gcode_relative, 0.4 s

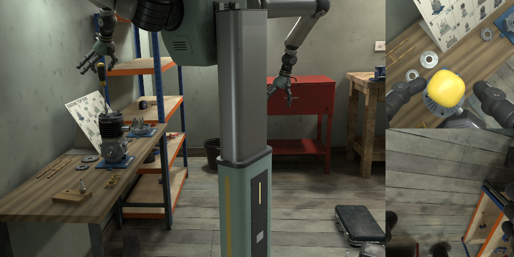R 94 -635 201, 26 5 -96, 62 76 21, 117, tips 0 -68 145, 23 67 147, 0 67 147, -23 67 147. L 589 71 442, 48 -11 -87, -21 -98 1, 50, tips 0 35 145, 23 -102 130, 0 -33 147, -23 -102 129. Base. Camera -784 1034 596, 64 -72 -27, -76 -65 -5

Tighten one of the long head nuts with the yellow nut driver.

T1 G91 G1 X0.0 Y0.0 Z0.0 A0.0 B0.0 C0.0 S117.7
T2 G91 G1 X-0.9 Y-0.5 Z0.5 A1.0 B14.1 C46.8 S50.5
